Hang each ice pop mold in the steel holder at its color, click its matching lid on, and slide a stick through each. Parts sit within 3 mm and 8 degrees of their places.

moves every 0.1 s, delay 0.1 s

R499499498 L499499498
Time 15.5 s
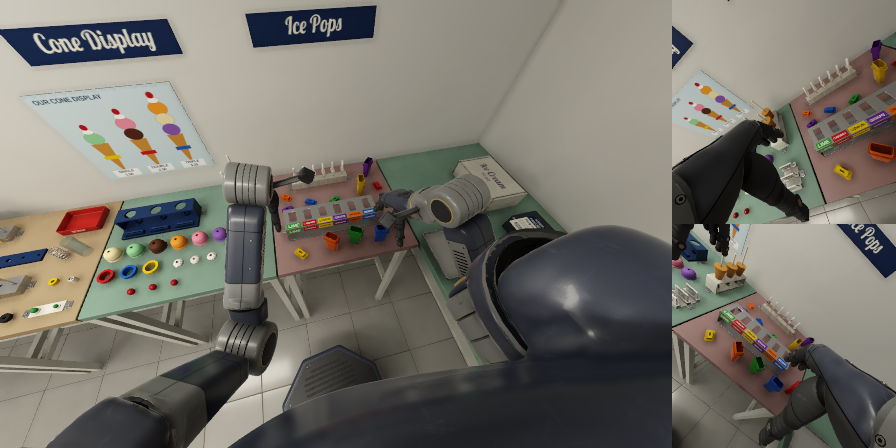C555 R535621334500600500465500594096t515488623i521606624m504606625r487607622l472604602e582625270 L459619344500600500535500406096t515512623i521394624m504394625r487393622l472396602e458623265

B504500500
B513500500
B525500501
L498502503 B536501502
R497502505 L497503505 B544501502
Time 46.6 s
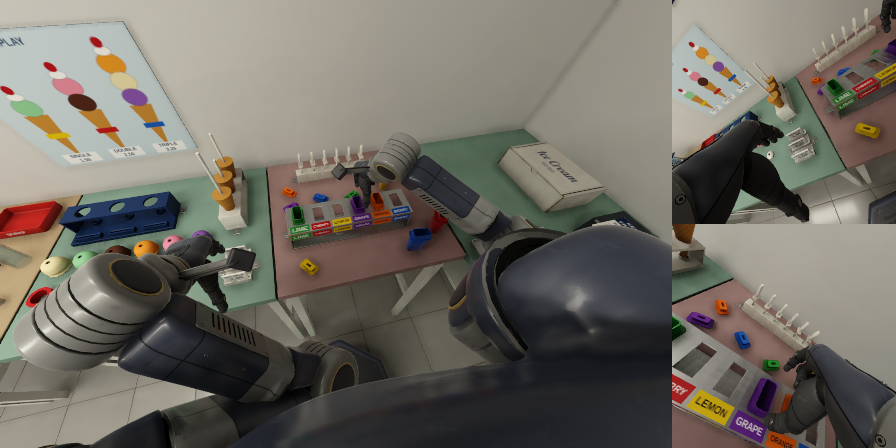C555 R521620364500600499480501598047t515505624i515589626m506544572r490541562l479539557e592598307 L446602291500600500535500406096t515512623i521394624m504394625r487393622l472396602e495612252

R530496547501506500500m500500502e503489505
R531498548501506500500r500500502e501490507
R530501547501506500500r500500502l500500501e499490509
R529503544501505500500
R523506535501504500500r500499501
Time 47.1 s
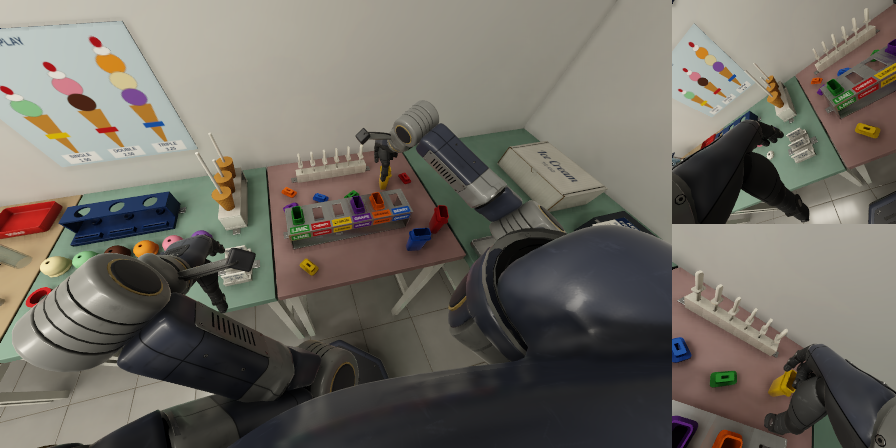C555 R538619390500600499492501600047t515505624i515589626m506544574r490541565l478539559e592592311 L446602291500600500535500406096t515512623i521394624m504394625r487393622l472396602e495611252

R515509523501503500500
R507509511
R502506503501501499500
R500503499
hold
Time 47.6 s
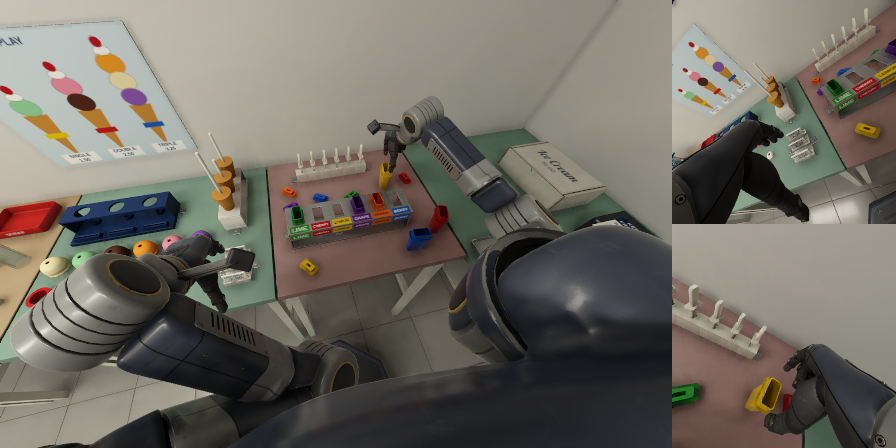C555 R544624400500600500495500600047t515505624i515589626m506544574r490540566l478539559e591593312 L446602291500600500535500406096t515512623i521394624m504394625r487393622l472396602e495611252

hold
R499499499
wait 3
R499504498t500505500i500496500
R499510498
R499513499
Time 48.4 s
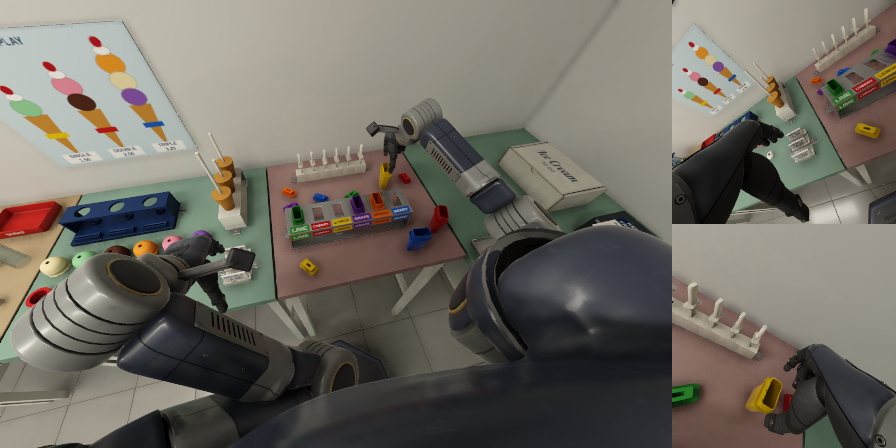C555 R544625400500600500495500600043t515507624i515587626m506544574r490540566l478539559e590594311 L446602291500600500535500406096t515512623i521394624m504394625r487393622l472396602e495611252

R499513499t500504500i500496500
R499510498500500501500t500504500i500496500
R500505498i500496500
Rt500503500i500496500
R499499499t500503500i500495500
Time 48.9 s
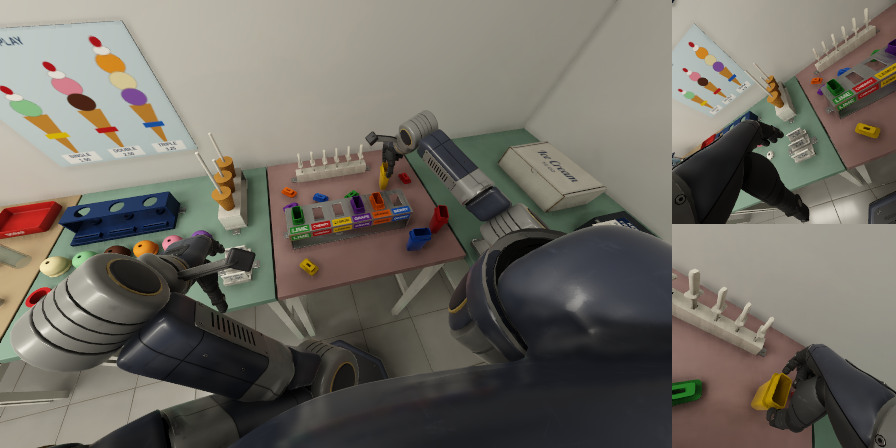C555 R544631399500600500496500600035t515513624i515581626m506544574r490540566l478539559e590597310 L446602291500600500535500406096t515512623i521394624m504394625r487393622l472396602e495611252

R499499499t501504500i500495500
Rt501504500i500494500
Rt500504500i500494500
R499498499i500495499
R499491499t500510499i501490498m500500497r500501498l501500498e502493503
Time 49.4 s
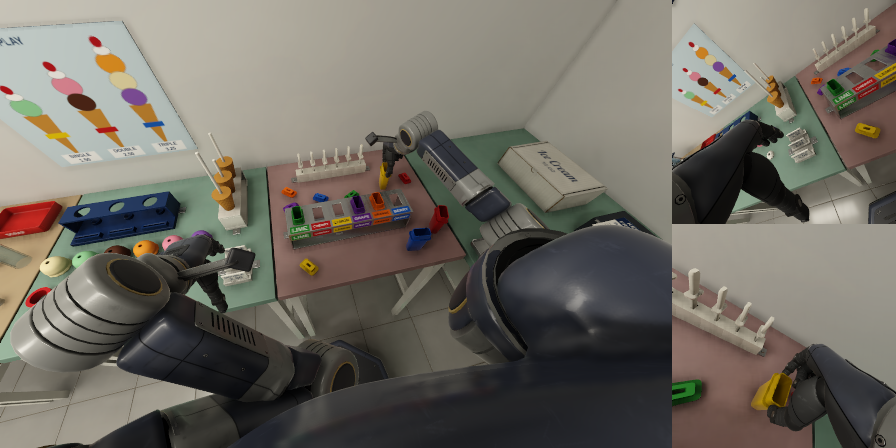C555 R544631400500600500496500600029t515515625i515575626m507544574r490540566l478539559e590597310 L446602291500600500535500406096t515512623i521394624m504394625r487393622l472396602e495611252

R498483497t501516497i502485496r500500497
R490473487500499500500t501517497i502485497m500500497l501500497
R479465477500498500500t501518497i502484497m500500497r500500497
R470463467500496499500m500500497r500500497l501500498e501487507
R464465460499495499500m500500497r500500497l500500498e500487508
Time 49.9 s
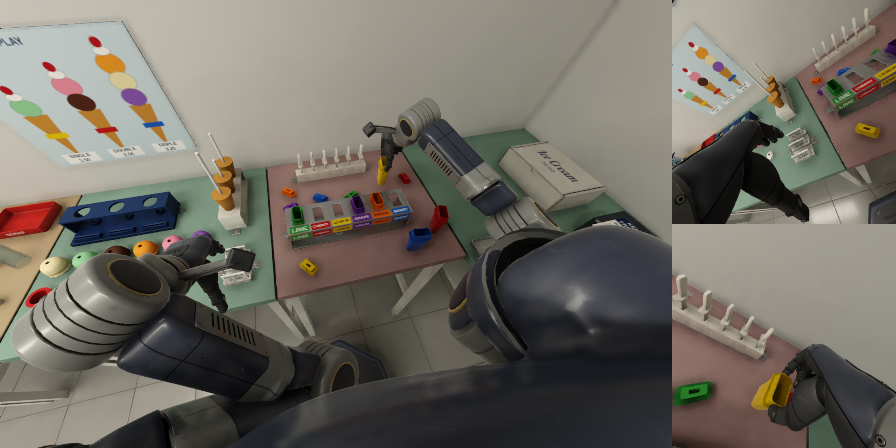C555 R538618393500600500493500600027t515517624i515574625m507544570r491540562l479539556e591591312 L446602291500600500535500406096t515512623i521394624m504394625r487393622l472396602e495611252

R461469457499495500500m500500497r500500497l500500498e496489510
R460472457499495500500e491490513
R459474456499495500500m500500497r499501498l500501498e486488517
R459478455499495500500e483490518
R461486456499495500500e478491518
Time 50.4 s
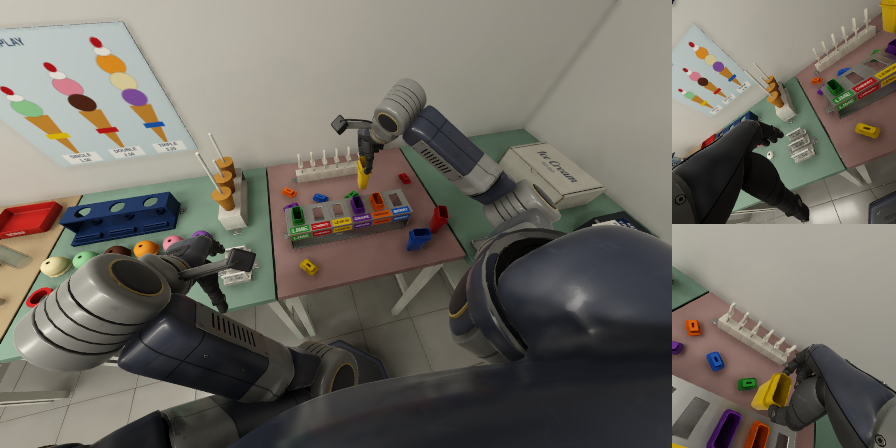C555 R516602370500600500484500599027t515516624i515574625m507544565r490540558l479540553e585585320 L446602291500600500535500406096t515512623i521394624m504394625r487393622l472396602e495612252

R465495461499496500500t502517497m500501498r500501498l500501498e479496515
R475508473500497500500
R486519485
R494518493r500502499
R499511497
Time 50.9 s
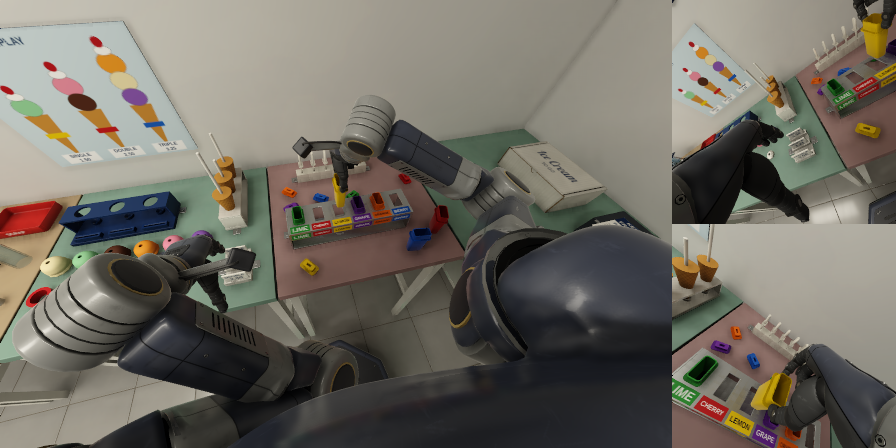C555 R503606355500600499478501598028t515517624i515574625m507545563r490542556l478541551e579588323 L447602291500600500535500406096t515512623i521394624m504394625r487393622l472396602e495612252

R500504499
R499501499
hold
hold
hold
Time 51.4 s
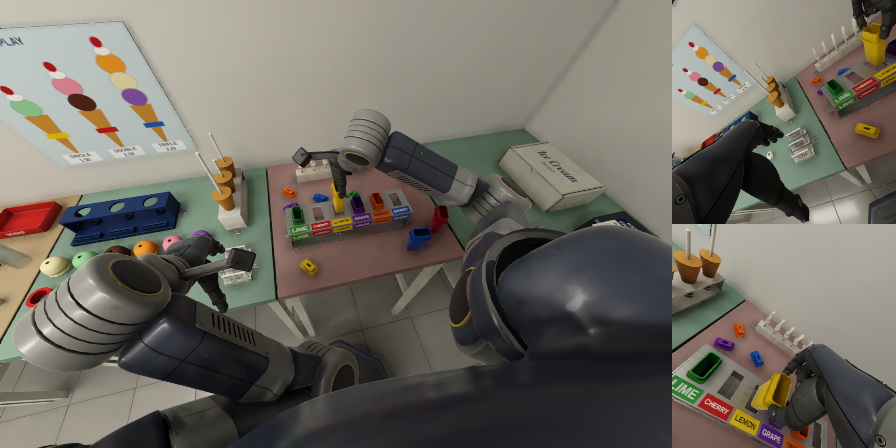C555 R502608355500600499478501598028t515517624i515574625m507545563r490543556l478541551e579589323 L446602291500600500535500406096t515512623i521394624m504394625r487393622l472396602e495612252

R500504498500499500500
R499508498500498500500
R499510498
R499511499
R499515499501500499500e503504496
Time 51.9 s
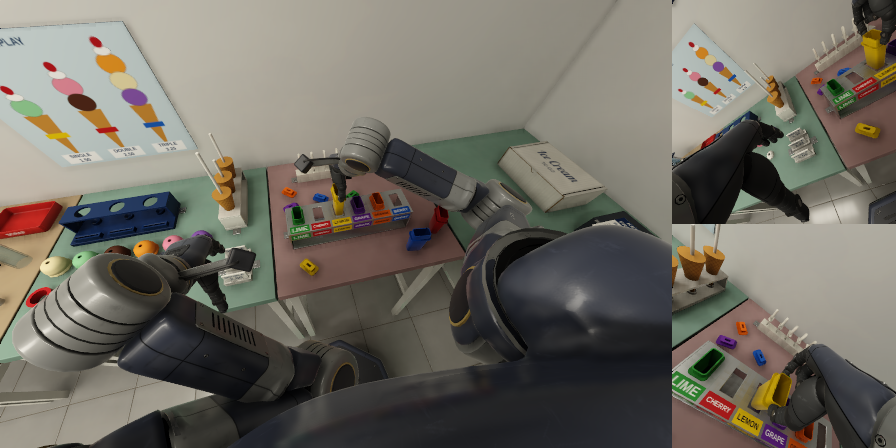C555 R502612355500600499477501597028t515517624i515574625m507545563r490543556l478541551e580592321 L446602291500600500535500406096t515512623i521394624m504394625r487393622l472396602e495612252

R499520499
R500522498500500500500
R500522498
R499520499
R499516499
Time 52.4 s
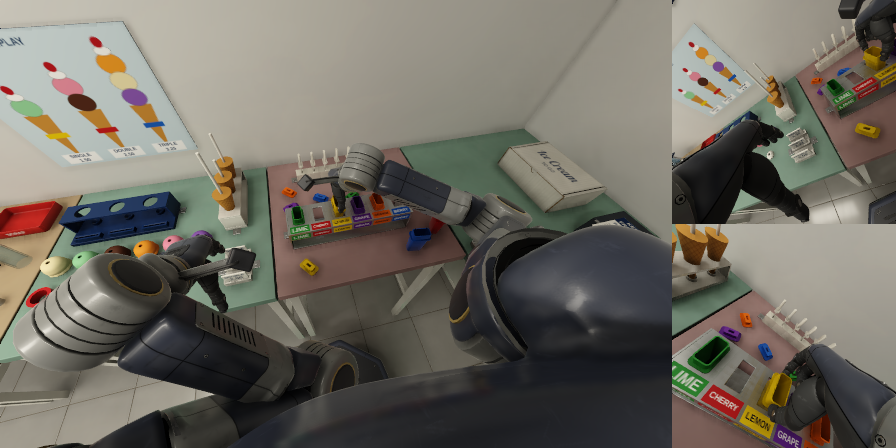C555 R502625355501600500477501597028t515517624i515574625m507545563r490543556l478541551e582597316 L446602291500600500535500406096t515512623i521394624m504394625r487393622l472396602e495612252

R500511498
R500507498
R499503499
hold
hold
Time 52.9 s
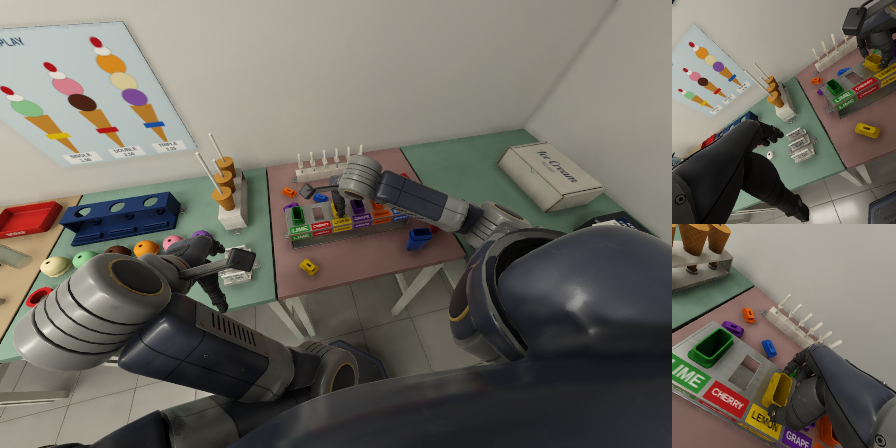C555 R502628355501600500477500597028t515517624i515574625m507545563r490543556l478541551e582599315 L446602291500600500535500406096t515512623i521394624m504394625r487393622l472396602e495612252

hold
Rt501508499i501492499
R500499499t500501500i500501500
Rt500499500i500502500
R499498499t500498500i500503500
R499497499t500496500i500503500
R500495498t500493500i500508500m500499503r500499502l500499501
R500490498t500491500i500511500m500499507r500498506l501497503e501494504
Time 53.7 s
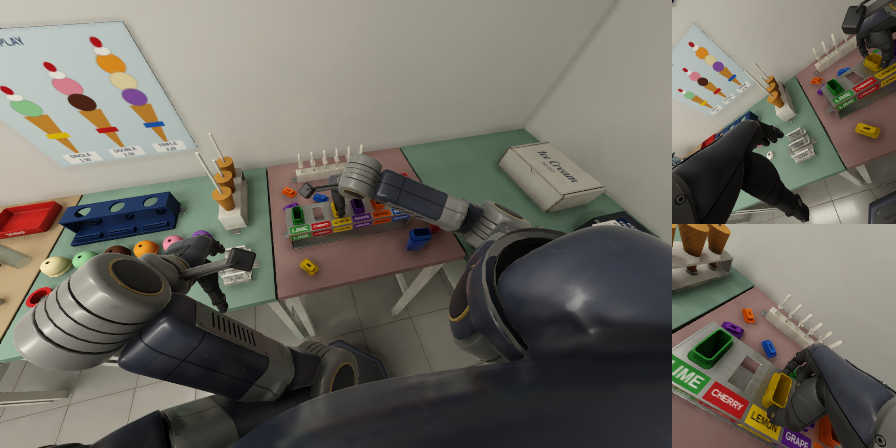C555 R502627355501600499477501597034t515513624i515579626m507545563r490543556l478541551e582599315 L446602291500600500535500406096t515512623i521394624m504394625r487393622l472396602e495612252

R501485498500498500500m500498507r500499504l501498505e502491505
R509485495500493500500m500500506r500497504e513492496
R520487492500486500500m500500505r500498504
R530490488500478500500l500500502
R538493485500473500500
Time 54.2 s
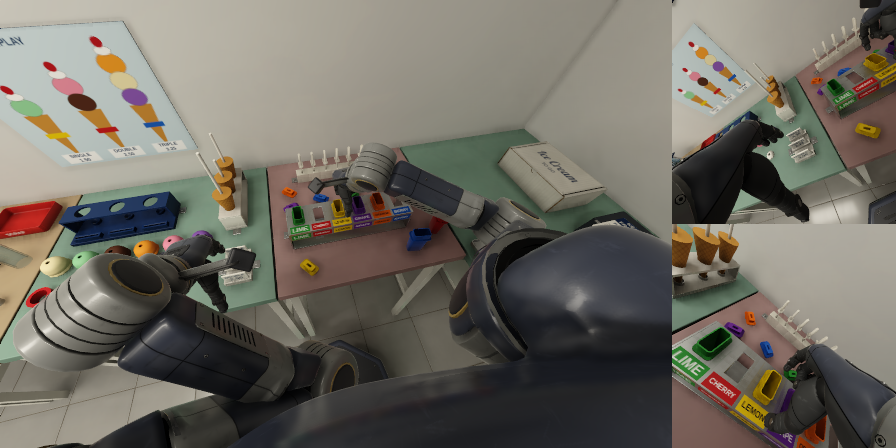C555 R509621352501600499461501592046t515505624i515589625m507543573r490539563l479539556e593596308 L447602291500600500535500406096t515512623i521394624m504394625r487393622l472396602e495612252

R541496483500470500500r500500502l500500502
R541497483500469500500
R541498484500470500500r500501501l500500502
R541499484500470500500r500501501
R541500484499469500500
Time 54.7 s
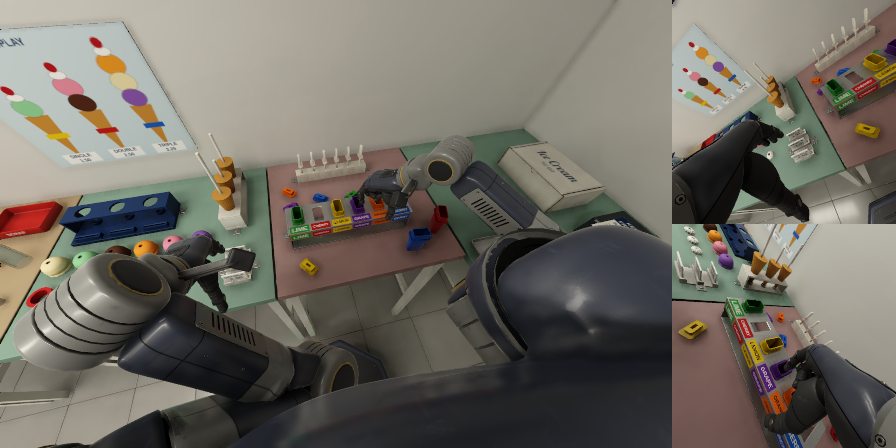C555 R531619344501600500418500557046t515505624i515589625m507543574r490540565l478539559e609595281 L446602291500600500535500406096t515512623i521394624m504394625r487393622l472396602e494612252

R542501484499469500500
R541502484500469500500
R539504484499471500500e505493491
R532506487499476499500e505493495
R524508490499481499500e502497499
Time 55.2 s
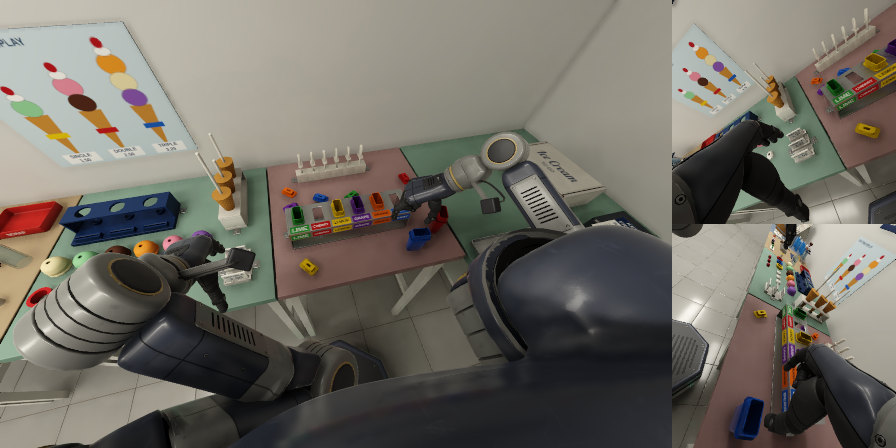C555 R554620336499600500400499506046t515505624i515589625m507543574r490540566l478539559e612593272 L446602291500600500535500406096t515512623i521394624m504394625r487393622l472396602e494612252

R513508493499489499500e500499500
R505507497500496499500
R501505498500499499500
hold
hold
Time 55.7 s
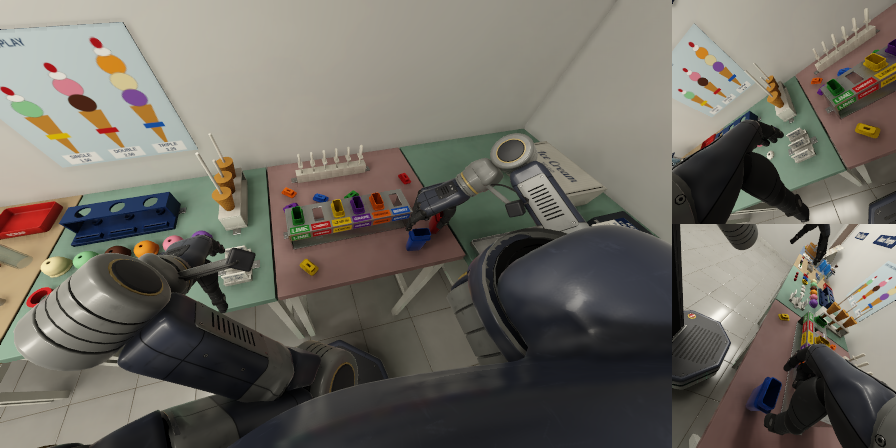C555 R559624334500600500400500491046t515505624i515589625m507543574r490540566l478539559e612593272 L446602291500600500535500406096t515512623i521394624m504394625r487393622l472396602e494612252

hold
hold
R499505499t500505500i500495500
R499510499
R500513499t500505500i500495500
R500513498t500504500i500495500
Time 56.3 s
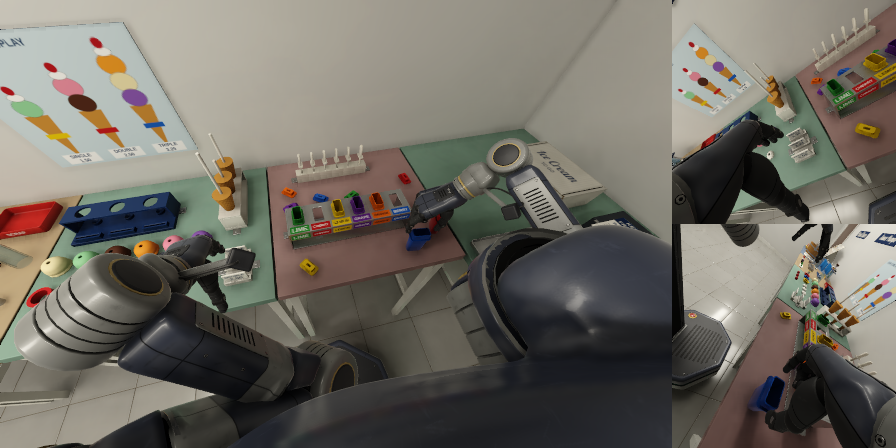C555 R559628334500600500400500491039t515509624i515584625m507543574r490540566l478539559e611595271 L446602291500600500535500406096t515512623i521394624m504394625r487393622l472396602e494612252

R499509498t500504500i500495500
R499505499t500504500i500495500
Rt500504500i500495500
Rt500504500i500495500
Rt500504500i500495500
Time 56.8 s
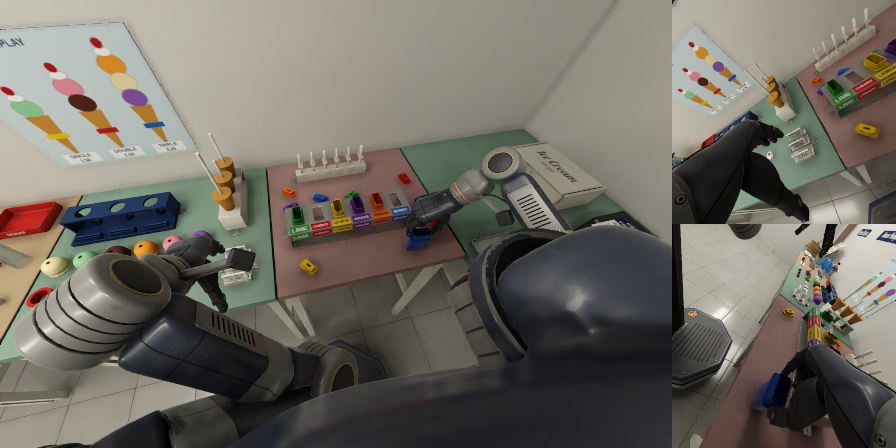C555 R559631334500600500400500491030t515515624i515576626m507543574r490540566l478539559e610597270 L446602291500600500535500406096t515512623i521394624m504394625r487393622l472396602e494612252

Rt501500500i500499500
Rt501506499i501494499m500500499r500500499l501500499
Rt501512499i501488498m500500497r500500497l501500497
R499493499t500516498i501484497
R499484499500501500500m500500497r500500497l501500497
R499472501500503500500t501517497i502483496m500500497r500500497e507486506
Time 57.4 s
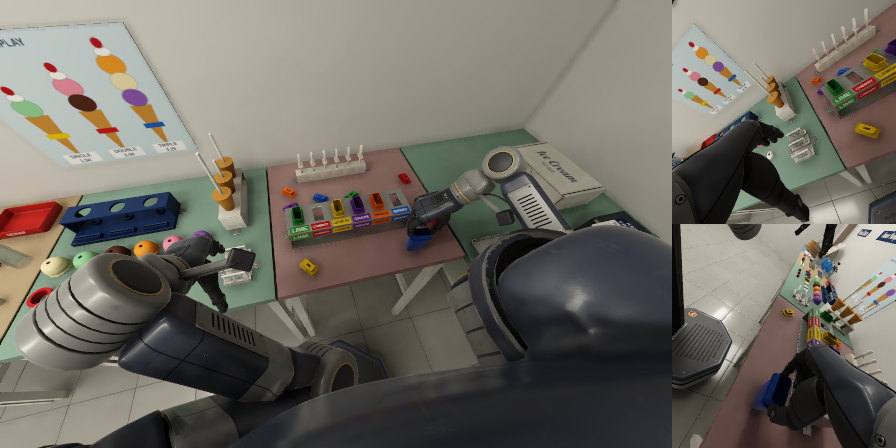C555 R559628334500600500400500492027t515516624i515574625m507543571r491540563l479539556e610596271 L446602291500600500535500406096t515512623i521394624m504394625r487393622l472396602e494612252

R498462504500506500500m500500497l500500498e509480508
R495461510500515500500m500500497r500500497l500500498
R492466516500523500500m500500497l500501498
R491474519500527500500m500500497r499500497l500501498
R491482520500528499500e504489504
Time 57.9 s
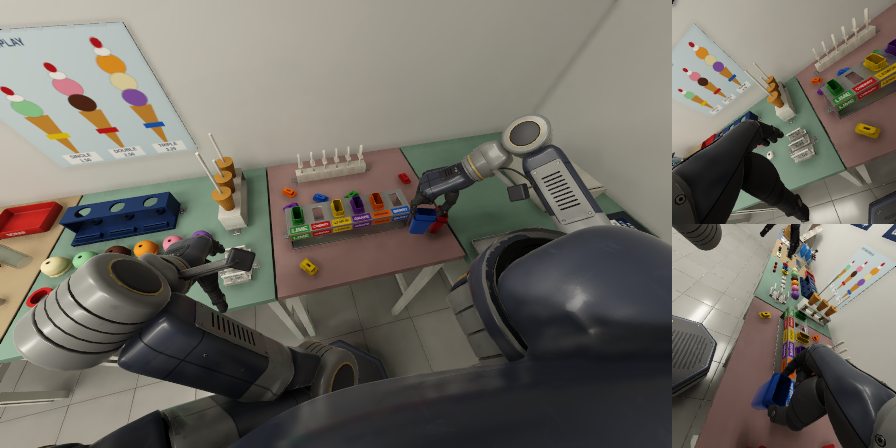C555 R556611340500600499402501519027t515516624i515574625m507543566r491540559l479540553e614587275 L446602291500600500535500406096t515512623i521394624m504394625r487393622l472396602e494612252

R491488520501528499500t501517497m500501498r500501498l500501498e503489504
R490491520501528500500e502491505
R490492519500528500500e502490508
R491494519500528500500m500501499r499502499l500501499e501489511
R491495520501528500500e500490513
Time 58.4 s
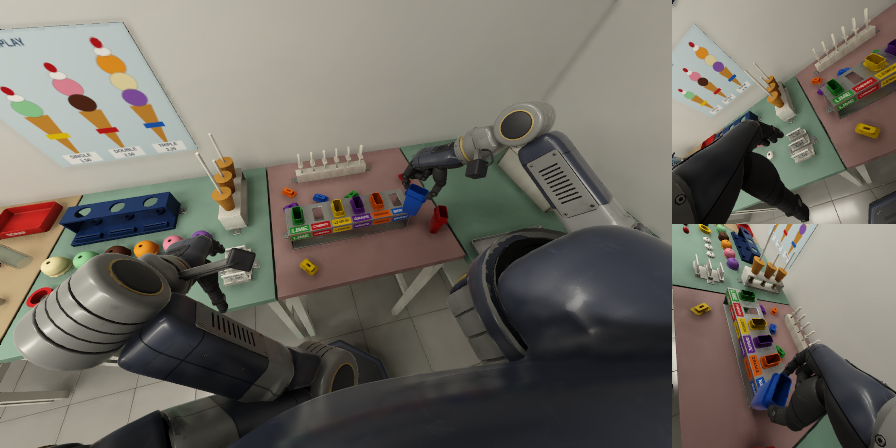C555 R552605352501600499426502567028t515516624i515574625m507545564r491541557l479541551e615580280 L446602291500600500535500406096t515512623i521394624m504394625r487393622l472396602e494612252

R491497520501528500500e498488517
R491499519500527500500e496488521
R491500518500526500500e495490523
R493503514500521500500e495493519
R495506509501515500500
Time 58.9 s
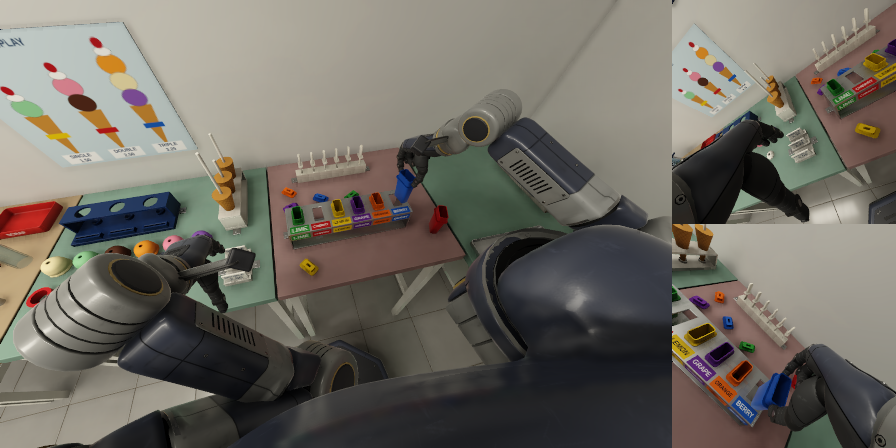C555 R547605363501600499467501594028t515516624i515574625m507545563r490542556l478542551e613575291 L446602291500600500535500406096t515512623i521394624m504394625r487393622l472396602e495611252

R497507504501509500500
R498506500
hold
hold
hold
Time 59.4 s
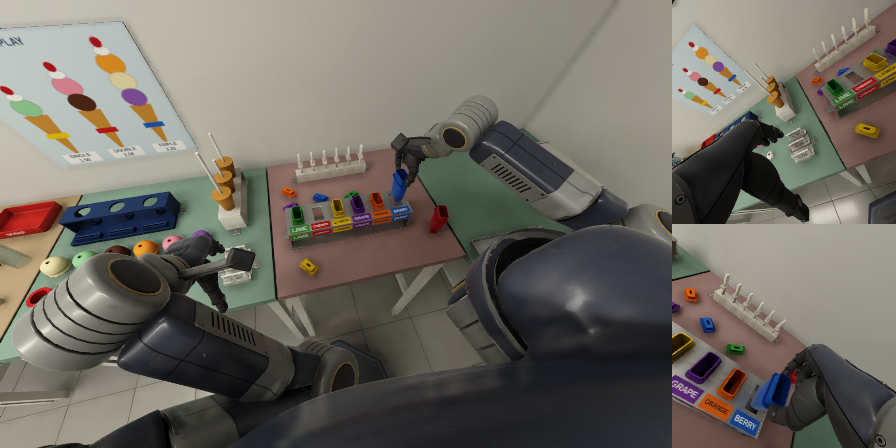C555 R546608365501600499478501598028t515516624i515574625m507545563r490542556l478542551e612576292 L446602291500600500535500406096t515512623i521394624m504394625r487393622l472396602e495611252

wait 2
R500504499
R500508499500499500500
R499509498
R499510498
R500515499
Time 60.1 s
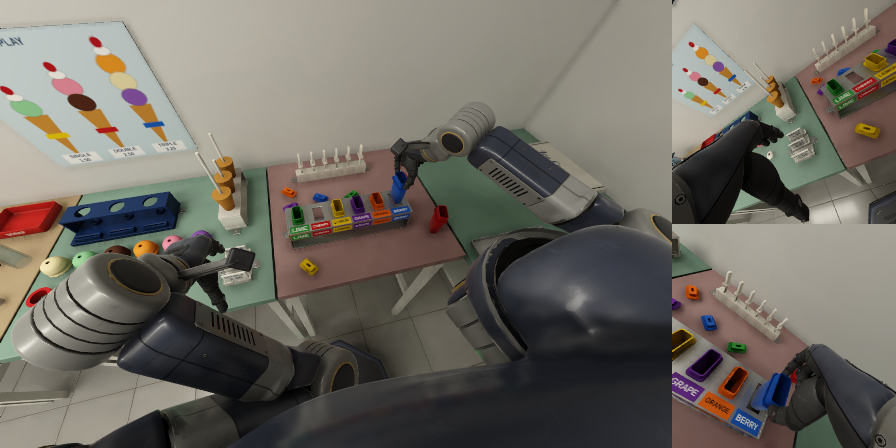C555 R546611365500600499477501597028t515516624i515574625m507545563r490542556l478542551e612578291 L446602291500600500535500406096t515512623i521394624m504394625r487393622l472396602e495611252

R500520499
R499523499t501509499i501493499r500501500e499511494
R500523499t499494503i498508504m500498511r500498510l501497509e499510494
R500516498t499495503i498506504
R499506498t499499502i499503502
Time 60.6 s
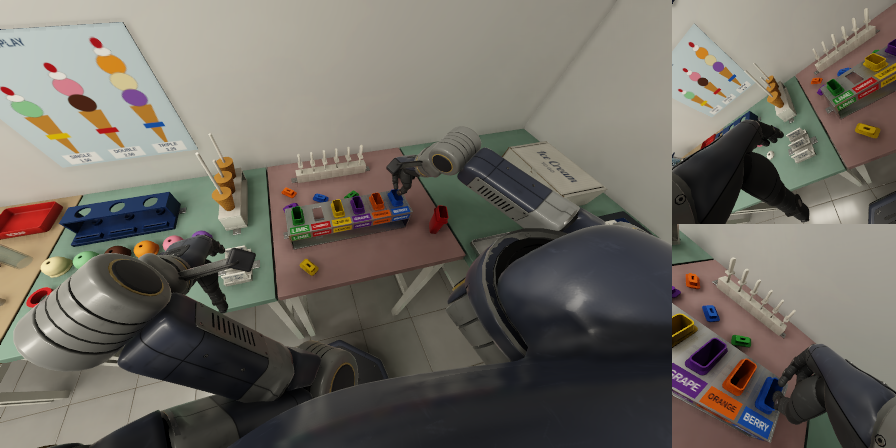C555 R546624365500600499477501597007t515530624i516562624m507543569r490541562l479539555e611585288 L446602291500600500535500406096t515512623i521394624m504394625r487393622l472396602e494612252

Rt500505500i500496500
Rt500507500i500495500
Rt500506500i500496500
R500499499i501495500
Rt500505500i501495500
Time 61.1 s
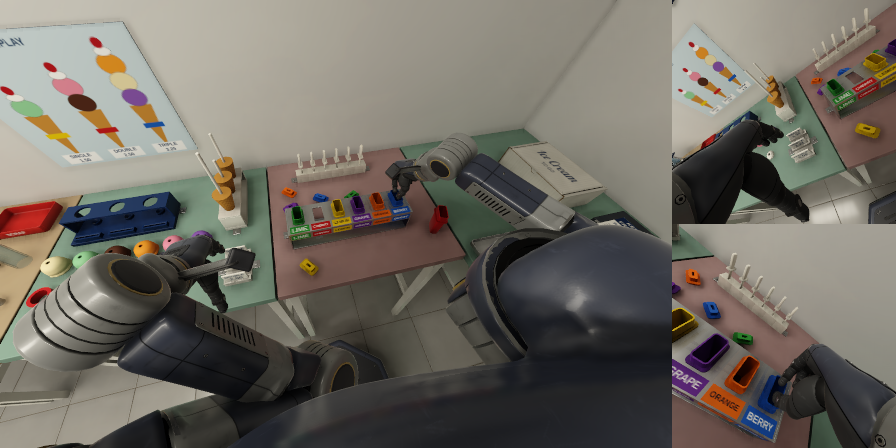C555 R546624365500600499477501597000t515536625i516558625m507543574r490540566l479539559e611585288 L446602291500600500535500406096t515512623i521394624m504394625r487393622l472396602e494612252

Rt500505500i501495500
Rt500505500i500495500
R499497499t500493500i499506500
R499491498t500484500i498517500
R502486497500501500500t500477499i499524499
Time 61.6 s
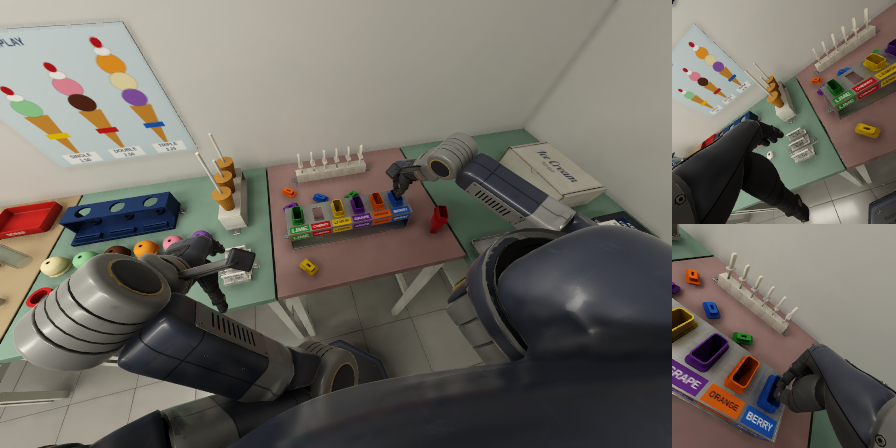C555 R546623365500600499477501597000t515537625i516556626m507543574r490540566l479539559e611584289 L446602291500600500535500406096t515512623i521394624m504394625r487393622l472396602e494612252

R511484494500504500500t500474500i499526500
R522486490500508500500t500479500i500520500
R536492484500512500500
R546498480501515500500e510501458
R550503478501517500500e507502454
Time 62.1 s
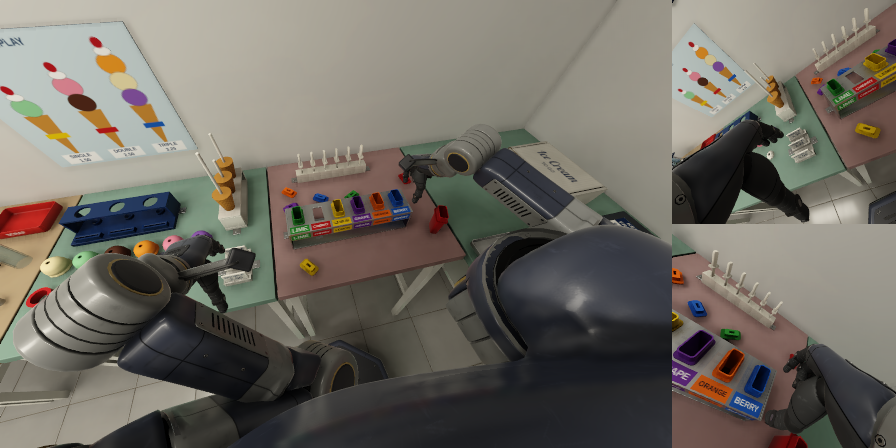C555 R559617360500600500492501600045t515506625i515588626m507543574r490540566l479539559e615583275 L446602291500600500535500406096t515512623i521394624m504394625r487393622l472396602e495612252

R545506480500516500500
R530507487500511500500e496515474
R517507493500506499500e482545487
R513508495500504499500e467564495
R508509495499503500500e470549498
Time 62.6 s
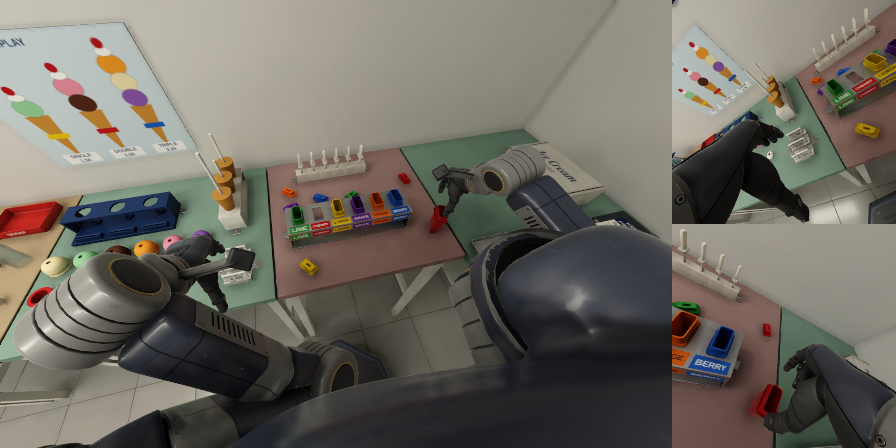C555 R577621353500600500513500599046t515505625i515588626m507543574r490540566l479539559e608601262 L446602291500600500535500406096t515512623i521394624m504394625r487393622l472396602e494612252

R503507496e482525500
R500503498e493510500
hold
hold
hold
hold
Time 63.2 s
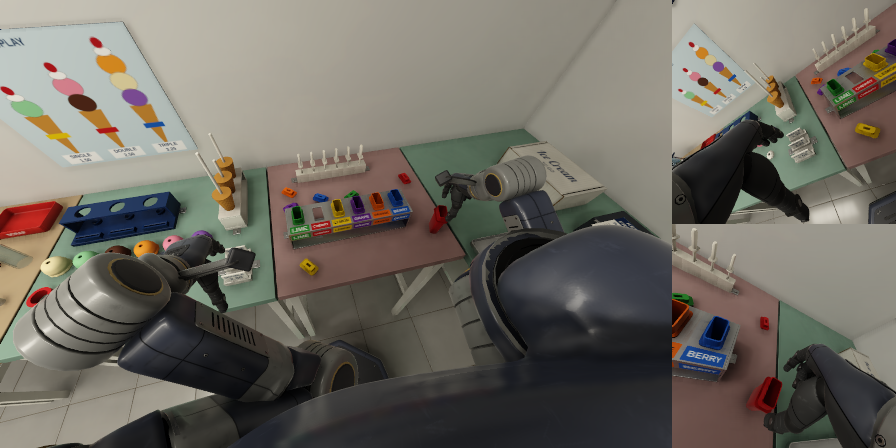C555 R579624352500600500515500599046t515505625i515588626m507543574r490540566l479539559e603607262 L446602291500600500535500406096t515512623i521394624m504394625r487393622l472396602e494612252

hold
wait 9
R499505499t500503500i500497500e491511499
R499511499e481522498
R499514499t500503500i500497500e476525498
R500513499t500503500i500497500e476523498
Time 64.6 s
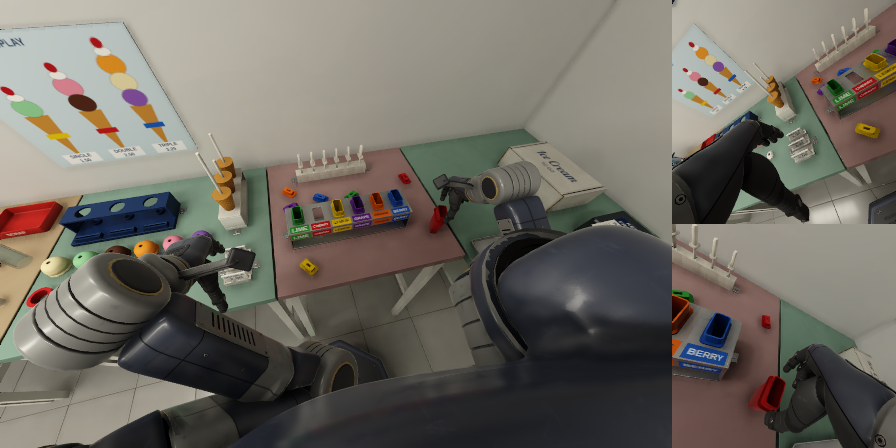C555 R579628352500600500515500599042t515507625i515586626m507543574r490540566l479539559e596615261 L446602291500600500535500406096t515512623i521394624m504394625r487393622l472396602e494612252

R500509499t500503500i500497500e482516499
R499505499t500503500i500497500e489509499
R500502499501500499500t500503500i500496500e495504499
Rt500503500i500496500
Rt500503500i500495500
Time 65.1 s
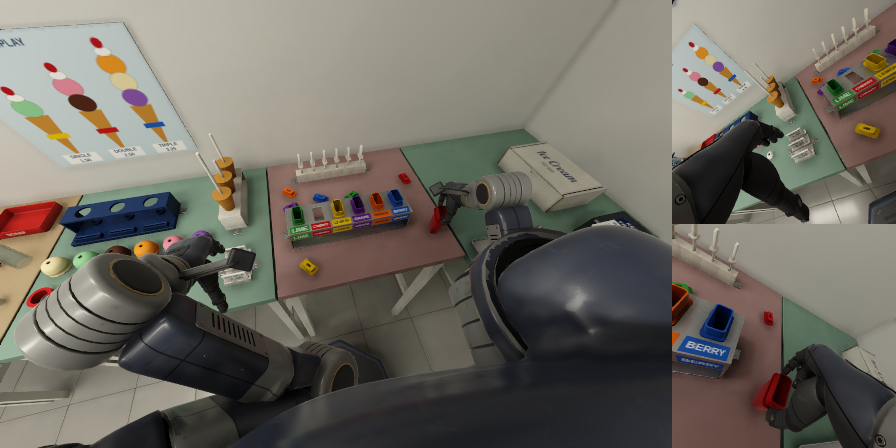C555 R579631352500600500515500599035t515512625i515580626m507543574r490540566l479539559e591620261 L446602291500600500535500406096t515512623i521394624m504394625r487393622l472396602e494612252

Rt500503500i500495500
Rt500503500i500494500
R499498499t500504500i500494500
R499492499t500500499i500498500e498502506
R499484499t500506499i500493498m500500499r500500499e496503512
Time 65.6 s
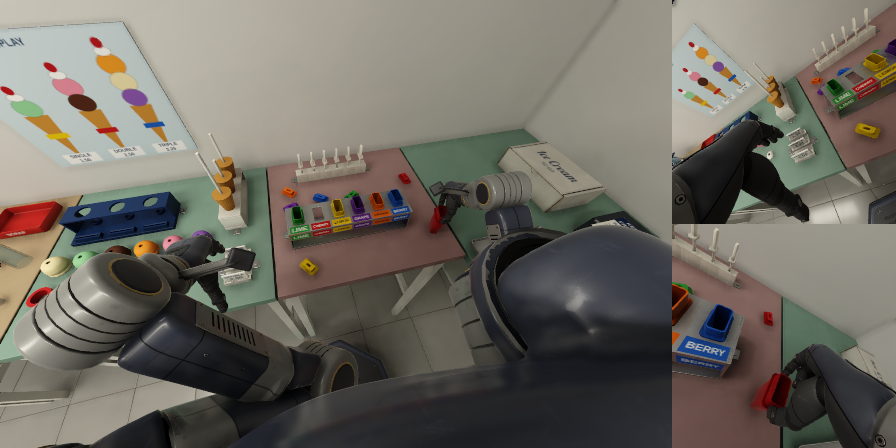C555 R579630352501600500515500599030t515514625i515574626m507543574r490540566l479539559e590620262 L446602291500600500535500406096t515512623i521394624m504394625r487393622l472396602e494612252

R497472499t500512498i501487497m500500497r500500497l500500498e500499521
R492461498500499500500t501517498i502484497l501500497e511489528
R479457498500498500500m500500497r500500497e520479533
R465459499500496500500t501518498i502484497m500500497r500500497l501501497e523470537
R454467499499494500500m500500497e515472541
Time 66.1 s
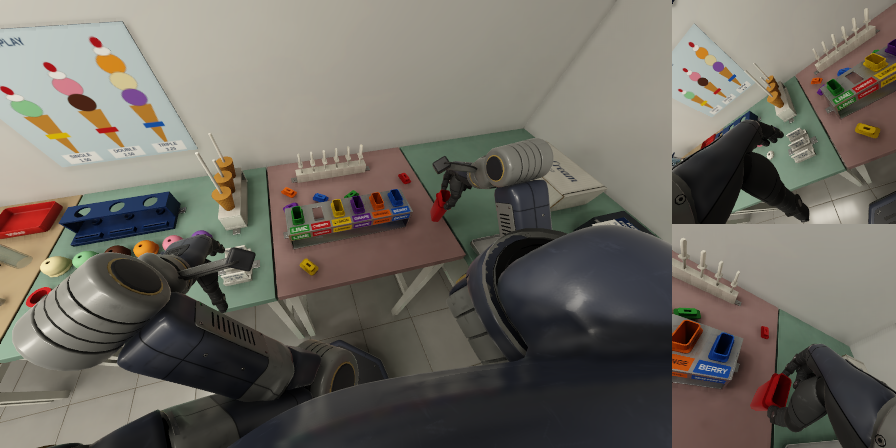C555 R570610352501600500512499599028t515515624i515573626m507543570r490540562l479539556e597612277 L446602291500600500535500406096t515512623i521394624m504394625r487393622l472396602e494612252

R447476498499494500500m500500497r500500497l500500498e509472542
R443483499500494500500i502483496m500500497l500500498e512463540
R442488499500493500500m500500497r500501497l500501498e513452540
R442491498500493501500e504452542
R441494498500493501500m500501498r500501498l500501498e490459544
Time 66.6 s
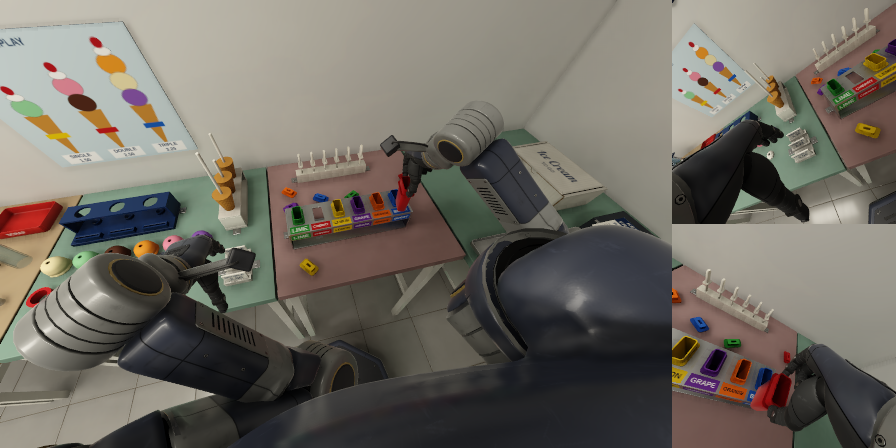C555 R539602352501600500499500600028t515515625i515573626m507543565r490541558l479540553e602590301 L446602291500600500535500406096t515512623i521394624m504394625r487393622l472396602e494612252

R441496499500493501500e475473545
R441498499500493501500e463485543
R441499498500493501500m500501499r500501499l500501499e458490539
R442501498500493500500e455492534
R444504498500494500500e455496528
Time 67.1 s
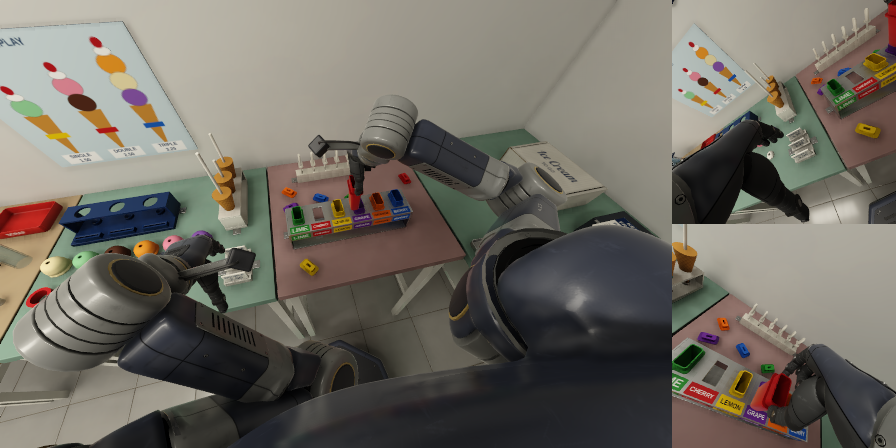C555 R506601352501600499486501599029t515515625i515573626m507545563r490542556l478541551e582580324 L446602291500600500535500406096t515512623i521394624m504394625r487393622l472396602e495612252

R448507498500494501500e458497521
R460511498500495501500e470502512
R475513499501497500500e482504506
R488512499
R496507499
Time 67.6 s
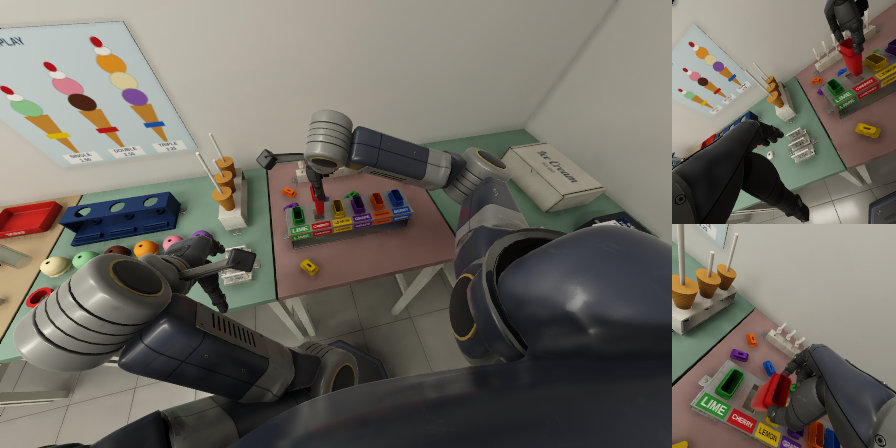C555 R488607352501600500478501598029t515515625i515573626m507545563r490542556l478542551e568580331 L447602291500600500535500406096t515512623i521394624m504394625r487393622l472396602e495612252

R500503499500500501500
hold
hold
hold
hold
R500503498
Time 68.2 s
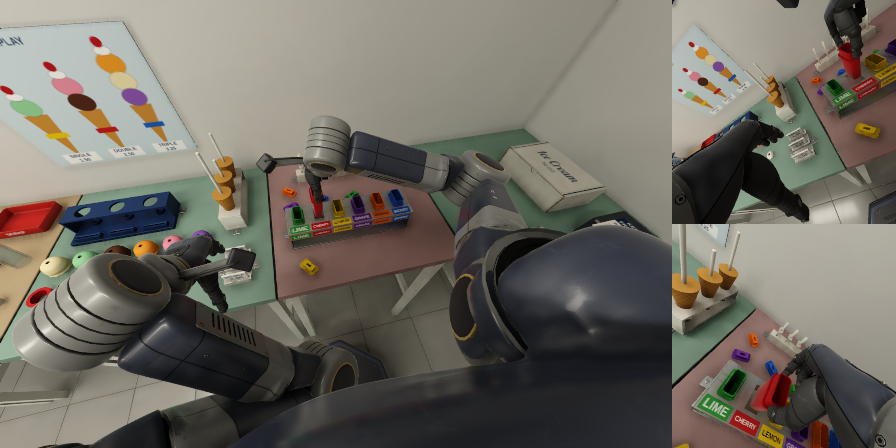C555 R488608352501600500478501598029t515515625i515573626m507545563r490542556l478542551e568581331 L447602291500600500535500406096t515512623i521394624m504394625r487393622l472396602e495612252

R500507498501501500500
R500509499
R500511499
R499515498
R499520498
